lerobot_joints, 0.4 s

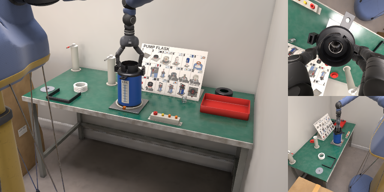R joints 98 52 -117 112 -69 -4 37, 673 -340 282, 1 0 -100, -36 93 -1, 98, tips 0 -63 177, 15 58 178, -15 58 178. Torso joints 874. Base. Camera -837 -968 846, 85 30 -43, 34 -94 2
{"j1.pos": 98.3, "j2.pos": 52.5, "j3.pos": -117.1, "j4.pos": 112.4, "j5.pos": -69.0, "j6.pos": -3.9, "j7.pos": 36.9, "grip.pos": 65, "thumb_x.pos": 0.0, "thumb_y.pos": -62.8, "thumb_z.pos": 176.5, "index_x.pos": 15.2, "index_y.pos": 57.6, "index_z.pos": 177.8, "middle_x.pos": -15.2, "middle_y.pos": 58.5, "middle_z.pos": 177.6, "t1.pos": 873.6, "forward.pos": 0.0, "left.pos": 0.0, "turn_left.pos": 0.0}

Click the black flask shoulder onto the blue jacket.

{"j1.pos": 98.6, "j2.pos": 52.6, "j3.pos": -116.7, "j4.pos": 112.7, "j5.pos": -69.6, "j6.pos": -3.4, "j7.pos": 37.1, "grip.pos": 55, "thumb_x.pos": 0.0, "thumb_y.pos": -29.4, "thumb_z.pos": 173.6, "index_x.pos": 15.2, "index_y.pos": 33.3, "index_z.pos": 176.2, "middle_x.pos": -15.2, "middle_y.pos": 32.2, "middle_z.pos": 175.8, "t1.pos": 872.7, "forward.pos": 0.0, "left.pos": 0.0, "turn_left.pos": 0.0}
